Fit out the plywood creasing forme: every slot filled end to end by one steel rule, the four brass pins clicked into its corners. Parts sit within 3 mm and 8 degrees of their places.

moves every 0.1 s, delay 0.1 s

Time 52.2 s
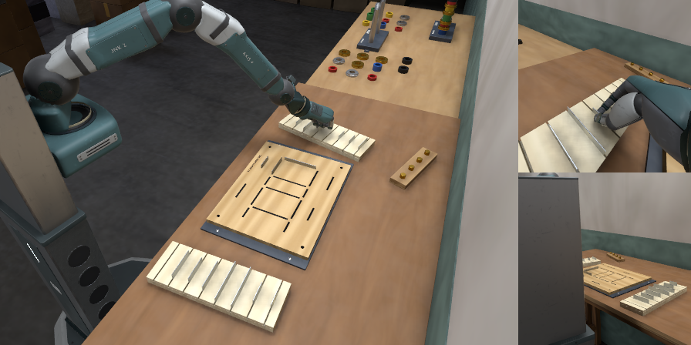C542 R550681515514587547597498474000t516538624i517552625m507544573e455575476

Rt500510497m500500497
Rm500500497
Rm500500497
hold
R500494501m500500497
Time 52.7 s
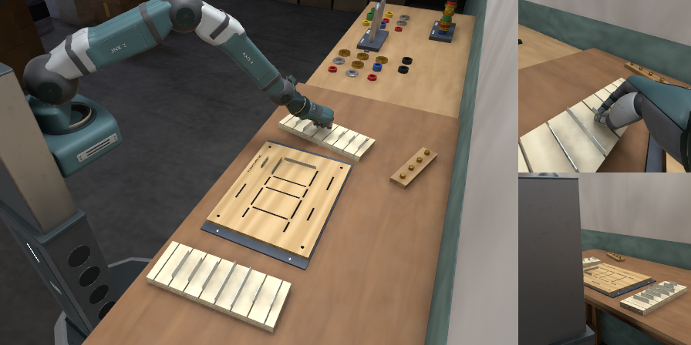C542 R550681515514587547597498474000t516539624i517552625m507544569e455575476

R500485500
R494478493500501500500m500500497
R485476481500502500500
R476481469500504501500i501490497m500500497
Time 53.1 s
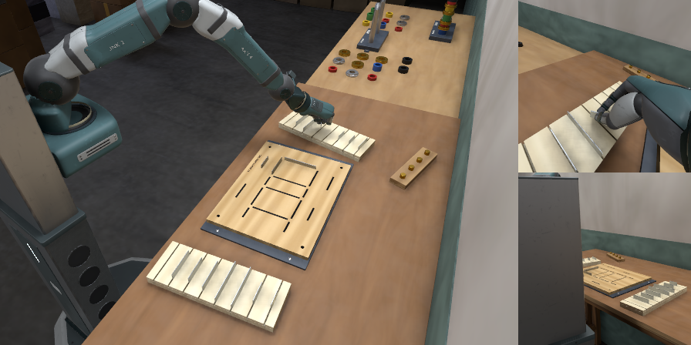C542 R549676514514587547596498474000t515540623i517552625m507544566e453570475

R470490460499505501500
R467497456499505501500
R467500454499506501500t502510497i502490496m500501499
R466500454499506501500
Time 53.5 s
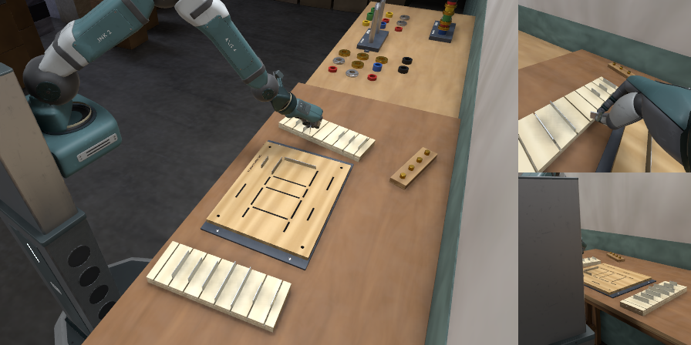C542 R537671498517587546595499467000t515540624i517551625m507544563e448557468

R466500455499506501500
R466500454499507501500
R467501454499508502500
R467501454499508502500
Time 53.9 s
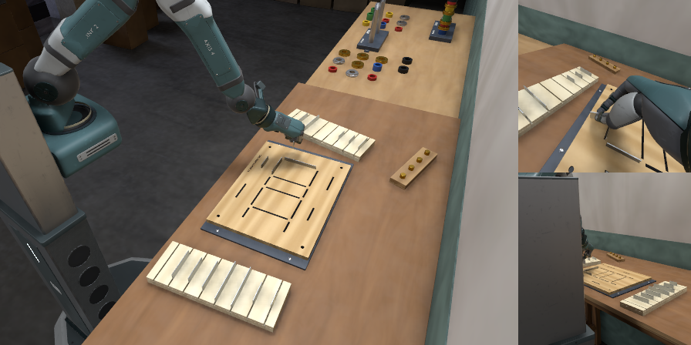C542 R523671478521588543591499458000t515540624i517551625m507545562e442549460

R467502454499508501500
R469505458499508501500
R474510463500508501500
R482514473500506501500
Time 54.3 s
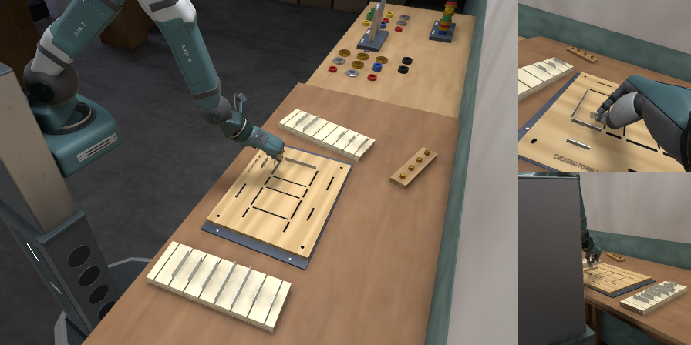C542 R509672460524589539585500448000t515540624i517551625m507545562e439544451

R490517485
R496514494499501500500t503510496
R499507498
R500502499
